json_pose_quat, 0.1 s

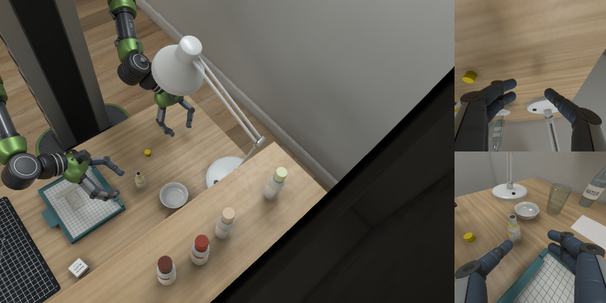R 525 -104 78, 65 57 -50, 72 -68 15, 55, tips 0 -37 145, 12 36 146, -12 36 146. L 466 161 61, 52 -4 -86, 25 96 10, 45, tips 0 32 145, 12 -30 146, -12 -30 146. Camera 1001 -226 983, -34 41 -84, 65 75 11
{"right": {"position": [0.525, -0.104, 0.078], "rotation": [0.134, -0.780, -0.377, -0.481], "gripper": 0.055, "thumb": [0.000, -0.037, 0.145], "index": [0.012, 0.036, 0.146], "middle": [-0.012, 0.036, 0.146]}, "left": {"position": [0.466, 0.161, 0.061], "rotation": [0.269, 0.133, 0.954, 0.014], "gripper": 0.045, "thumb": [0.000, 0.032, 0.145], "index": [0.012, -0.030, 0.146], "middle": [-0.012, -0.030, 0.146]}}

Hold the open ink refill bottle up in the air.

{"right": {"position": [0.506, -0.085, 0.077], "rotation": [0.139, -0.775, -0.304, -0.536], "gripper": 0.056, "index": [0.012, 0.037, 0.146], "middle": [-0.012, 0.037, 0.146]}, "left": {"position": [0.459, 0.101, 0.065], "rotation": [0.180, 0.263, 0.948, 0.024], "thumb": [0.000, 0.032, 0.146]}}
